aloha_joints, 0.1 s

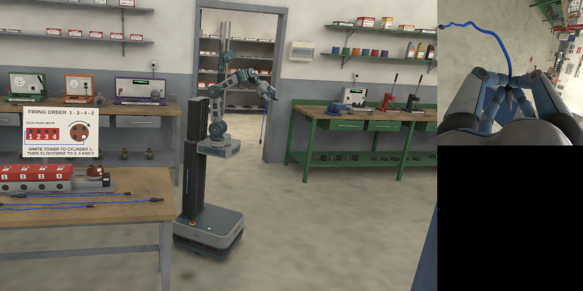R joints 80 -84 -16 81 -61 54 74, 401 62 502, 55 56 -62, 81 -20 55, 13, tips 0 -16 153, 8 0 152, 0 16 154, -24 0 157. Torso joints 573. Base. Camera 1023 -2303 870, -38 88 -30, 91 41 7
[1.390, -1.473, -0.278, 1.418, -1.064, 0.943, 1.286, 0.08, 0.000, -0.016, 0.153, 0.008, 0.000, 0.152, 0.000, 0.016, 0.154, -0.024, 0.000, 0.157, 0.573, 0.000, 0.000, 0.000]

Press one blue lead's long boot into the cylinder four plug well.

[1.391, -1.472, -0.276, 1.417, -1.067, 0.942, 1.288, 0.00, 0.000, 0.004, 0.142, -0.016, 0.000, 0.131, 0.000, -0.015, 0.131, 0.015, 0.000, 0.130, 0.573, 0.009, 0.000, -0.010]
